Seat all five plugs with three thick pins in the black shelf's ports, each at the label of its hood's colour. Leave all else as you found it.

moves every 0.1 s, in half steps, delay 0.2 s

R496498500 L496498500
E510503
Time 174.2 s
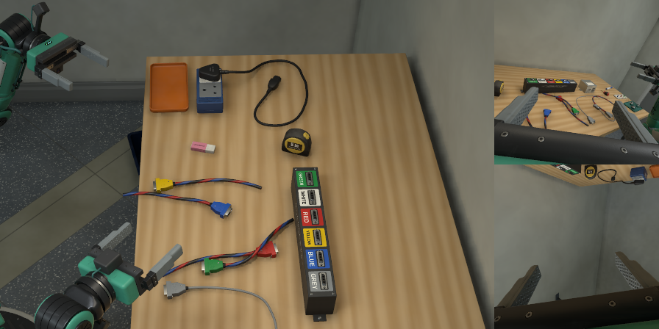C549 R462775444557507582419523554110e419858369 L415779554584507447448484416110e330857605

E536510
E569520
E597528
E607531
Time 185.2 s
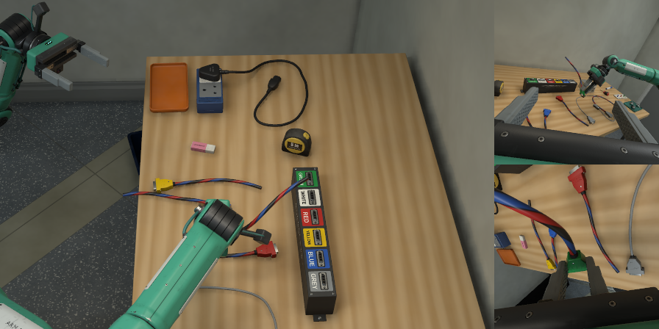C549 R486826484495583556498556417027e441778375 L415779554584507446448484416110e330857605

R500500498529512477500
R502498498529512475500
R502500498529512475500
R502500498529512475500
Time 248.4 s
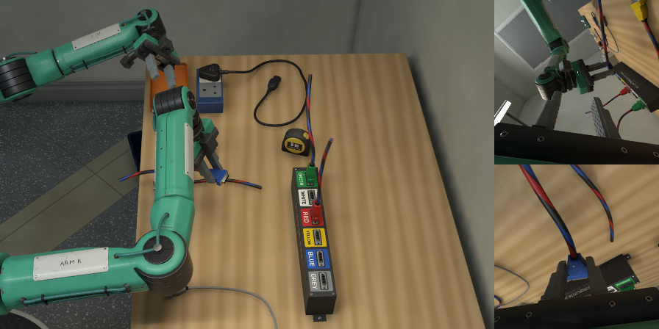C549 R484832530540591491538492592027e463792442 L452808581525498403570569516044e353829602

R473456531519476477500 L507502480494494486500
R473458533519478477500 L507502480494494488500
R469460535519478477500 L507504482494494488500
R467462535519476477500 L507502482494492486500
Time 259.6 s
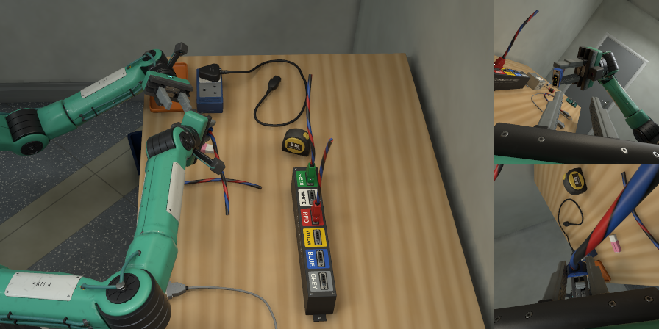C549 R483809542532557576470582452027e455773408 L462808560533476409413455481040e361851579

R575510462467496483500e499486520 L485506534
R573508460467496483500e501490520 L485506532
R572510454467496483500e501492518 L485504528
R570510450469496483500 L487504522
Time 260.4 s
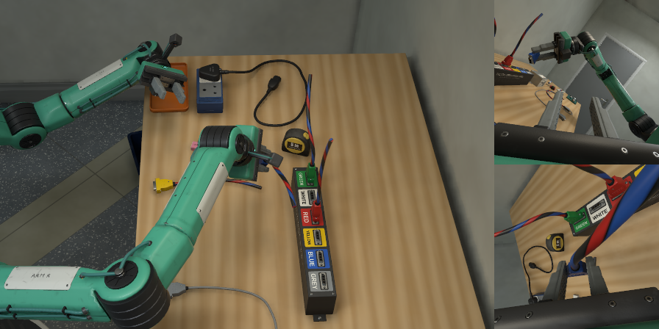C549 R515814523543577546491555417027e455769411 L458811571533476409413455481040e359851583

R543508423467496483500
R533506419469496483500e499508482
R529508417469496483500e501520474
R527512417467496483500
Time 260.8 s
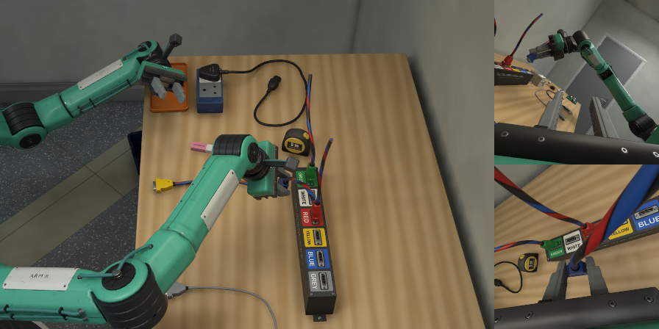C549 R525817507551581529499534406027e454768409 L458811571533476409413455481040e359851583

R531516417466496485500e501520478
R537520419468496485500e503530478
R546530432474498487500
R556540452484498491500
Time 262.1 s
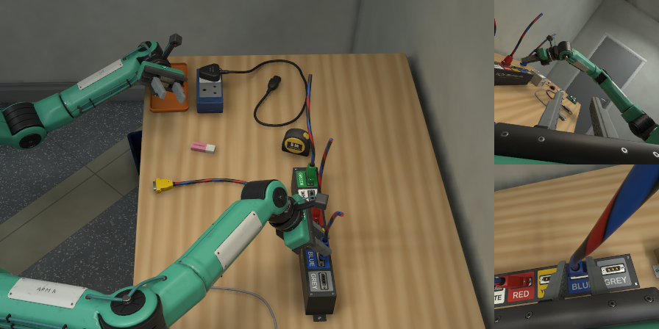C549 R546831480564577504507500400027e456779403 L458811571533476409413455481040e359851583

R494500498
R494502498498500500500
R494504498
R494504500
R494506500
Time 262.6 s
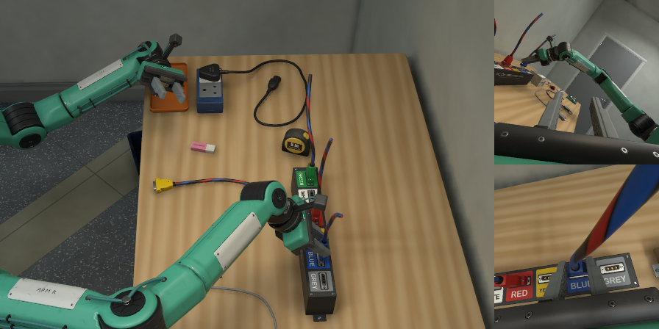C549 R546832480564577504507499400027e456779402 L458811571533476409413455481040e359851583

R496506500
R498508500
R498508500e506514506
R496510500e506520502
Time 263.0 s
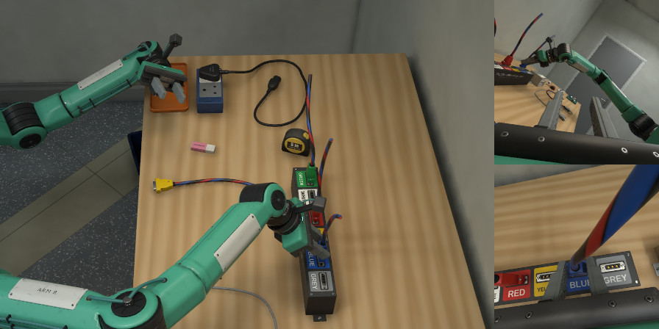C549 R545834480564577504507499400028e456780402 L458811571533476409413455481040e359851583

R498512500e506518504
R498516500
R498520500
R498524500
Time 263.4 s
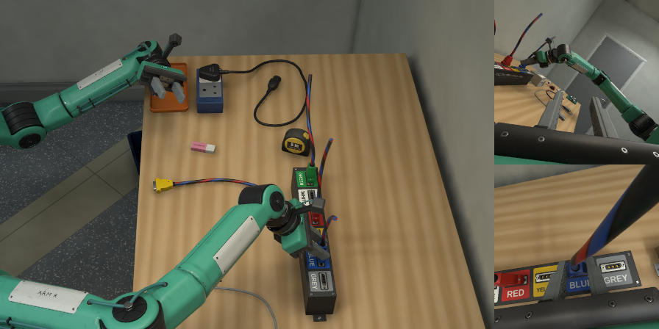C549 R545834480564576504507499400028e456782402 L458811571533476409413455481040e359850583

R498526500
R498530500
R498532500
R498532500
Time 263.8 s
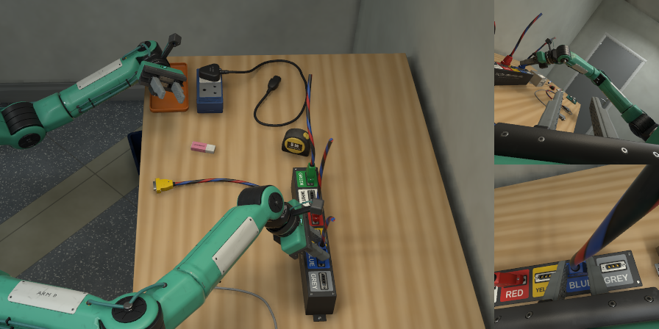C549 R545836480565576504506499400028e456783402 L458811571533476409413455481040e359850583

R498538500
R498542500
R500502500500500502500
R500502500498500504500
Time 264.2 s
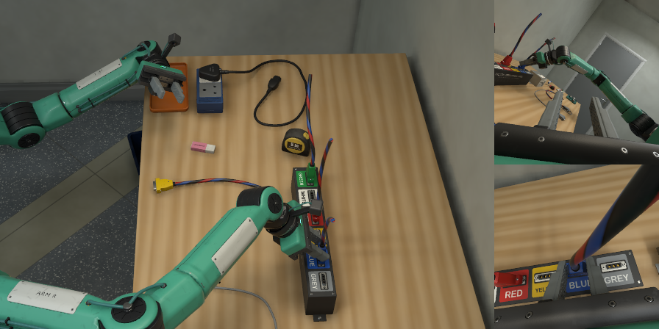C549 R545836480566575504506500400027e456783402 L457810571533476409413455481040e359850583

hold
R498502500500500500500
hold
hold
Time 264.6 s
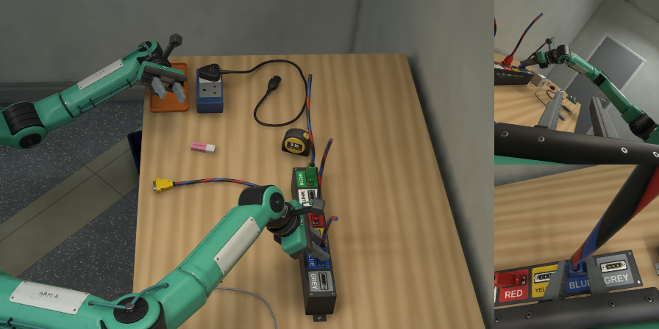C549 R545836480564576503506499400027e456783402 L458811571533476409413455481040e359850583

hold
R498494500500500502500
R498486500
R496484500
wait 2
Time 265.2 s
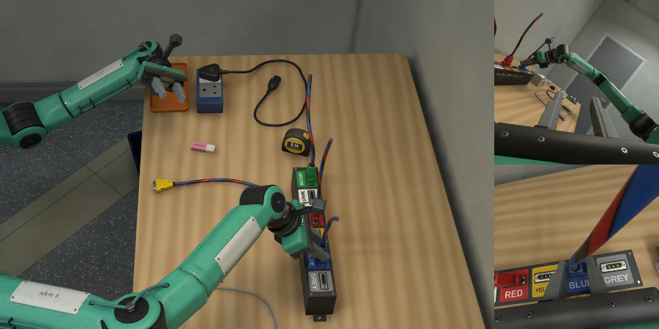C549 R545836480563577503506499400027e456783402 L458811571533476409413455481040e359850583

hold
R494494500500500500500 L494498500
hold
hold
hold
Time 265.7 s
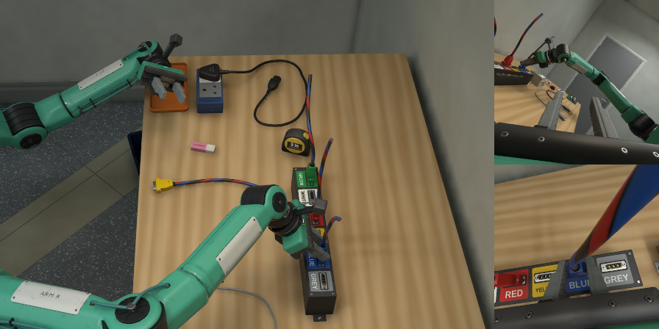C549 R545836480563578504506499400027e456783402 L458811571533476409413455481040e359851583

R496496500
hold
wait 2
R496496500500500500516
hold
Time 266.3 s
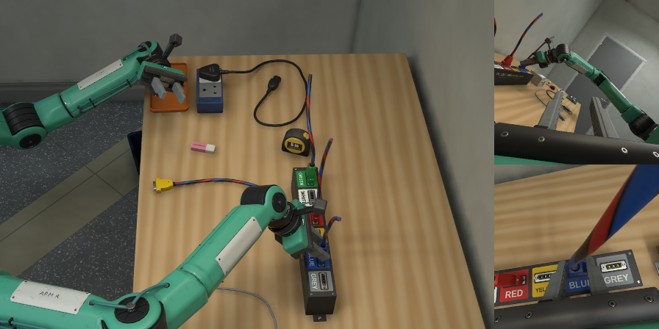C549 R545836480563578504506499400027e456783402 L458811571533476409413455481040e359851583

hold
hold
R492496500
R474480499498500498500 L494498506
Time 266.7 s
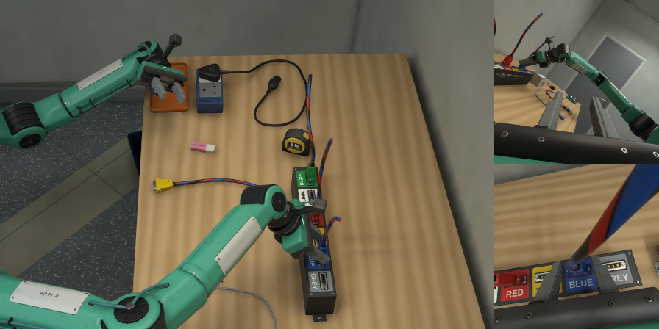C549 R545835480563578504506500400043e456783402 L458811571533476409413455481040e359851583

R450466498 L492498512
R424462507 L489498518
R407468521500500502523 L487500520
R403480539500498506500 L489500522
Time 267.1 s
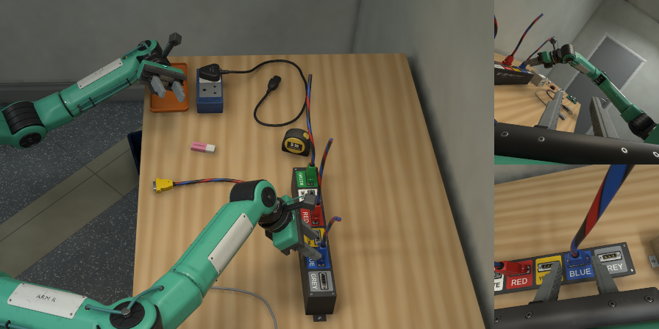C549 R538831480563577503506499400043e455782399 L457811573533476409413455481040e358850584

R404492553500498508500e503480522 L491500522
R406498563500498512500e507476536 L491500516
R408502565498498514500e510476548 L492498510
R412504567498498514500e512480554 L494498504
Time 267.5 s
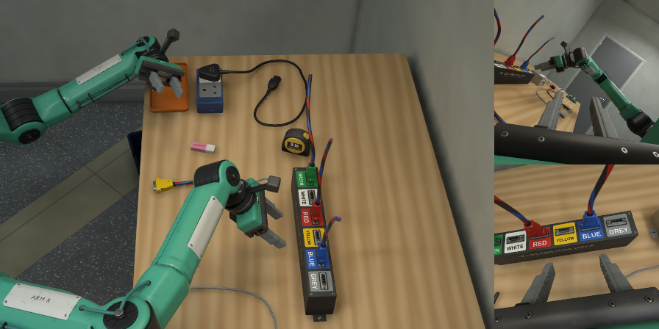C549 R519828489561580504507499400066e454779398 L456811577533476409413455481040e358849586

R414504569498496512500e512482560
R414508571500496512500e510482564
R414508571500498514500
R414506571500498514500
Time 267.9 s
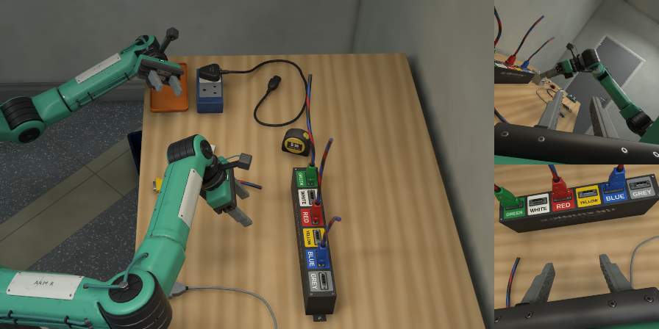C549 R501829503553585504510499400066e456774408 L455811578533476409413455481040e357849586

R414506571500496512500
R416506571500496512500
R416506571498496512500e501486580
R416508571498498514500e499490582
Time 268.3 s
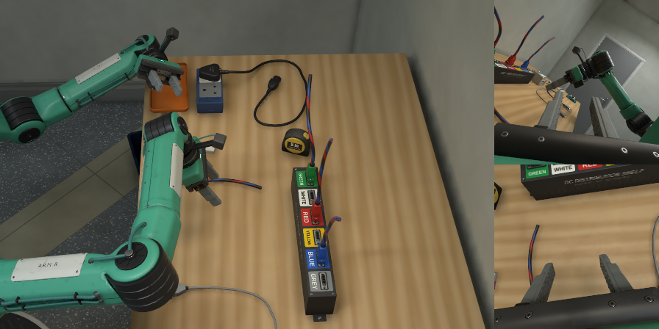C549 R483831518545589505512499401066e457771421 L455811578533476409413455481040e357849587

R416512569500498512500e497494580
R418522567500498512500e495502580
R422530563500496510500e495508578
R436544554500498508500
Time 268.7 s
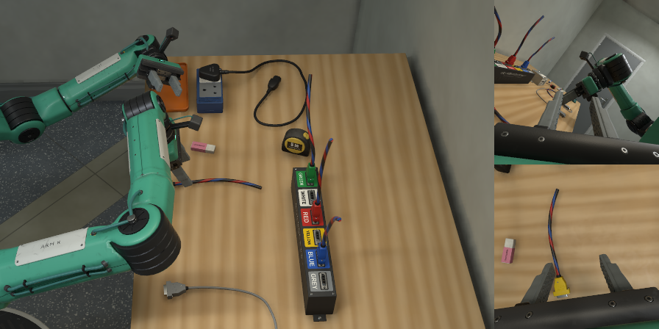C549 R466834533536593504513499401066e457768437 L455811578533476409413455481040e357849586

R455556539
R475558519
R490546506
R498524500
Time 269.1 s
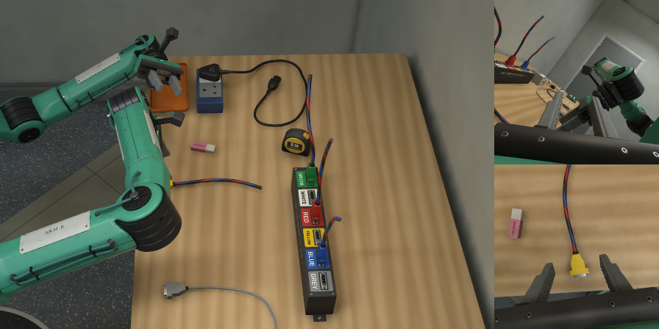C549 R455844544532595504514499401066e457771451 L455811578533476409413455481040e357849586

hold
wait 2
R498498498
R498500498500498502481
R498508498
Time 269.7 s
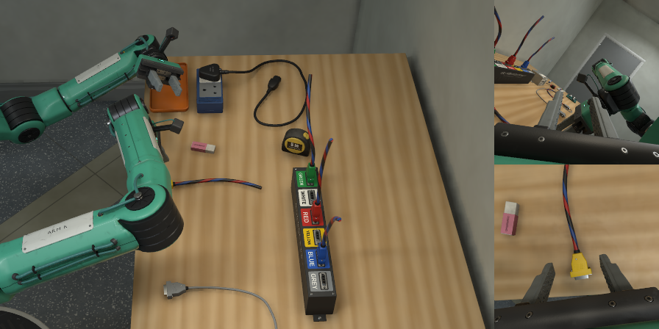C549 R454849544532595504514500401066e457774453 L455811578533476409413455481040e357849586

R500518498
R500528498500498500500
R498534498500496502500
R498534498
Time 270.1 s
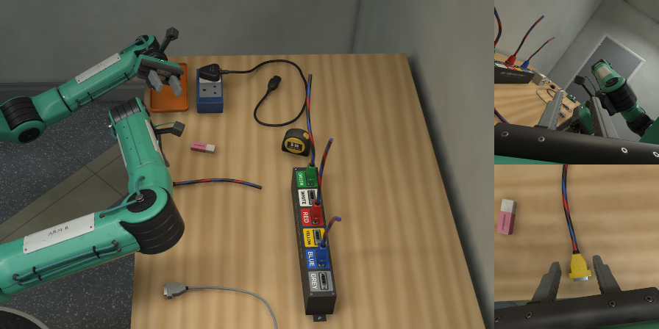C549 R454852544531595504515500401047e458776453 L455811578533476409413455481040e357849586

R498532498502498502500
R498526500
R498518500
hold
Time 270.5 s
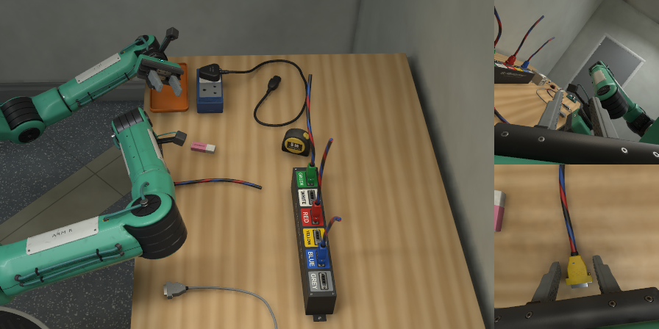C549 R454859544529595506517500402047e459780453 L455811578533476409413455481040e357849586

hold
R498498498500500500460
R498498500500500500460
R498498500500500500465
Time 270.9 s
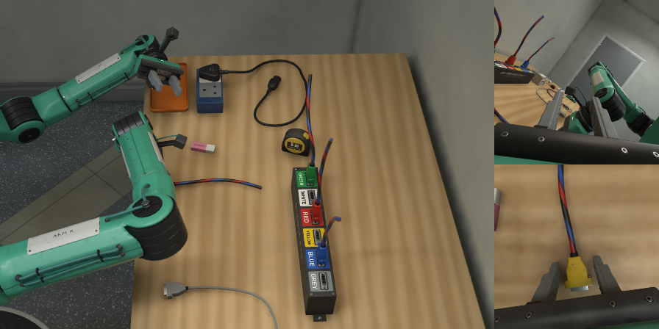C549 R454861544529595506517501402045e459781454 L455811578533476409413455481040e357849586

hold
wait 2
R498474498e496486500 L492502500500496498504
R498444498e492470496 L486506500500492496500
R498412502 L482508499500488492500
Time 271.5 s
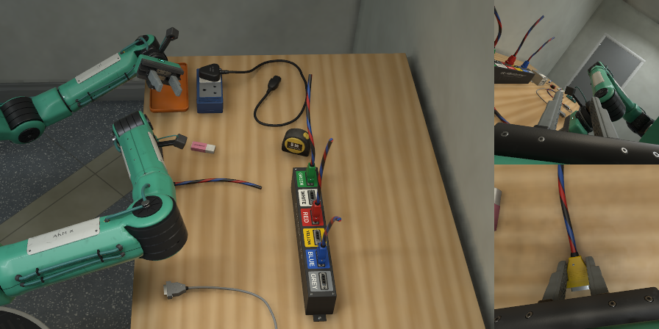C549 R454861544529595506517501402027e459781454 L455811578533476409413455481040e357849586

R498398502500500498500 L482506499500486492500
R500406506506508494500 L482510501498484494500
R504426510514516490500 L480512501496482496500
R506448512520522489500 L480512501494482500500
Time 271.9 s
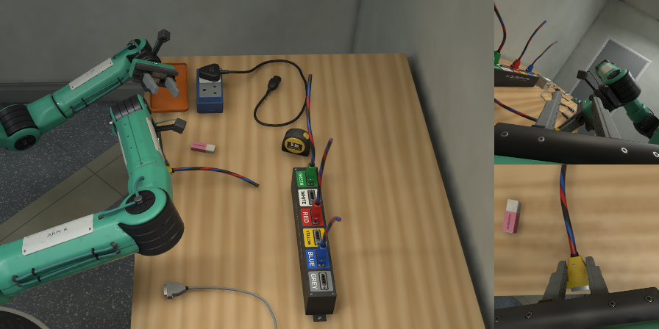C549 R455845544530595506518501402027e457773451 L453813578539475411413458474044e353856586

R506462510522526487500 L480510499492484506500
R506470510523528485500 L482508497492488510500
R506472512525526485500e492482506 L484508497492490512500
R508472514525526485500 L486508498492490512500
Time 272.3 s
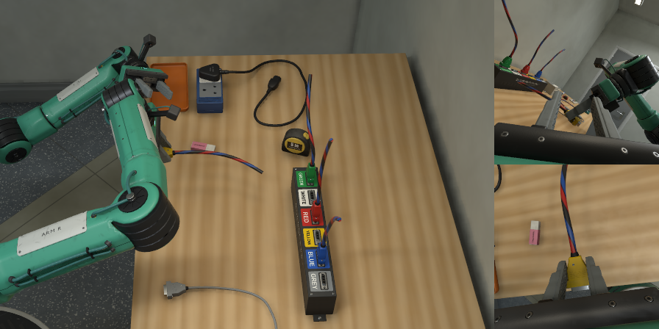C549 R456833546538592513503513401027e456768449 L449816579550472418417457465044e345867584

R508470514525526485500 L488508498492490514500
R507472516525526485500 L492508496492490514500
R509472518525526485500 L494506496492492514500
R509474518525528485500 L496506492491492516500
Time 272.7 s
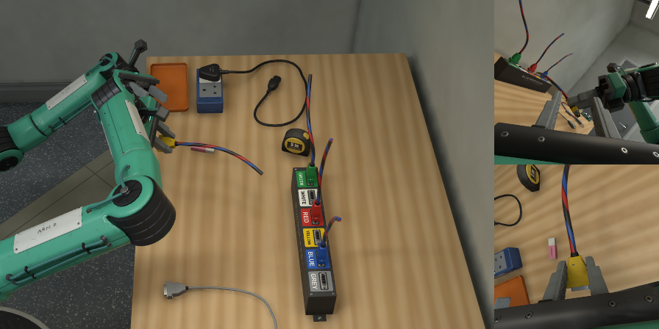C549 R458828549551584519486530406027e454764450 L447818578559472424424447461044e339873582

R511476518525528485500 L498504492493490516500
R509478520523526485500 L500502492493490516500
R511480520523526485500 L504500490494492514500
R509482520523524485500 L513498482496494510500e506502494
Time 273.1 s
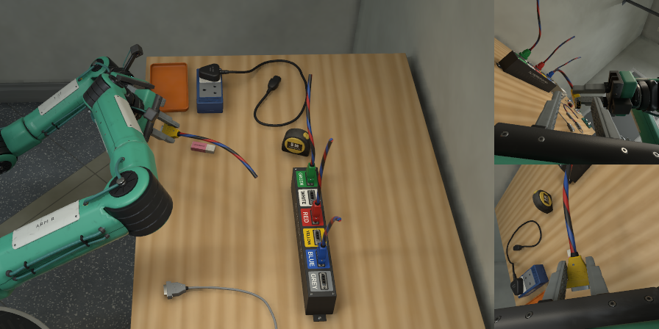C549 R460823553564574522473548417027e453762454 L446820577566475430434437460044e334877582

R509484518520522487500 L521496475498496508500e516498489
R509484518516518491500 L523492473
R507484518512514492500 L517492481
R504490512 L508494490
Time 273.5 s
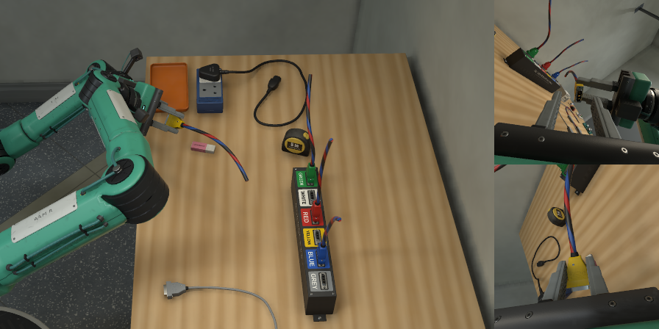C549 R463819558575563520465563431027e451762461 L449820574572478434441430459044e334877581

hold
R498498500
hold
hold
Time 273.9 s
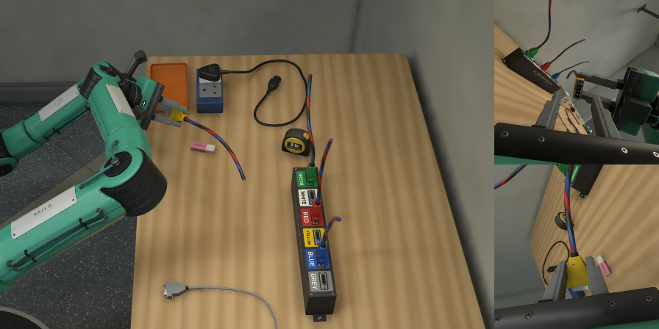C549 R464818561578560519463568437027e449762464 L452819572572479434442430459044e336877581

L504496492
L511494484
L519490477
L523490473500498498500
L525490471
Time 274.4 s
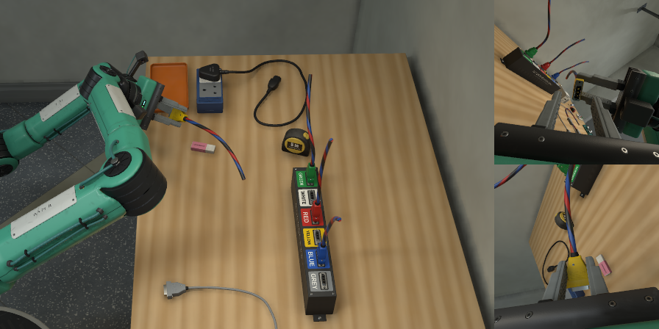C549 R464818561578560519463568437027e449762464 L453818570572479434442430459044e337876580

L523490475
L519490481
L512492486
L506496492
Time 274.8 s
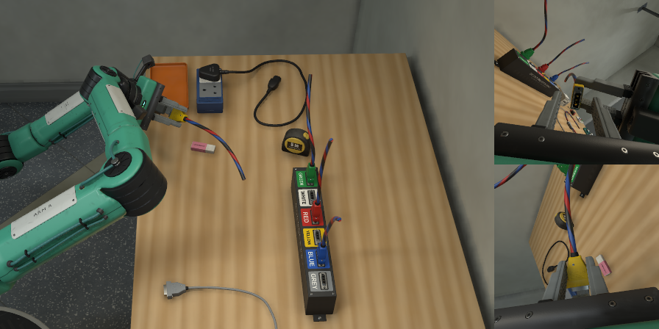C549 R464818561578560519463568437027e449762464 L458817565572478434441430459044e341875578

L500498496
hold
L498498500500498500460
L498498500500498500460
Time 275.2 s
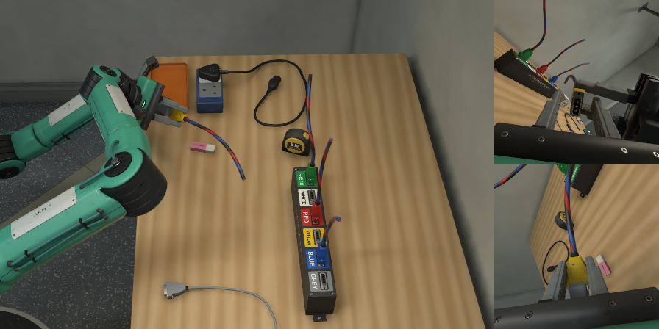C549 R464818561578560519463568437027e449762464 L460816563572478434441430459044e342874577

L498498500500500500460
hold
L498498500
hold
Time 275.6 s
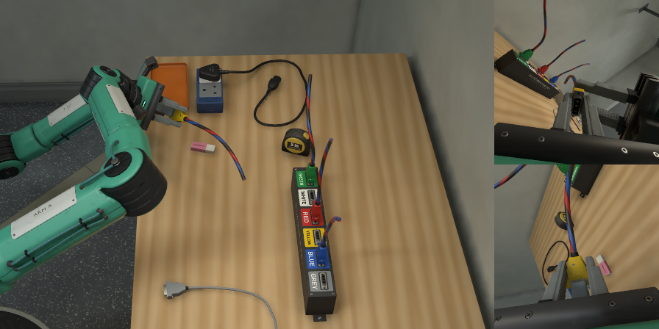C549 R464818561578560519463568437027e449762464 L460816563573478435442430458014e342874577

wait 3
R498498498500500500540
R498498498500500500540
R498496498500500500540
R496496498500500500522
hold
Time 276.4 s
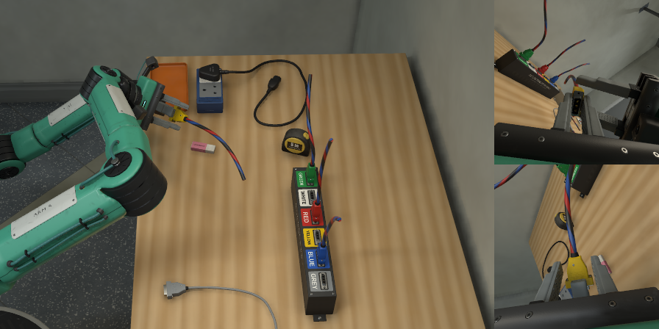C549 R464818561578560519462568437053e449762464 L460816563573478435442430458014e342874577

hold
R500478500 L498476498
R500442500 L498440498
R492426494 L496430498
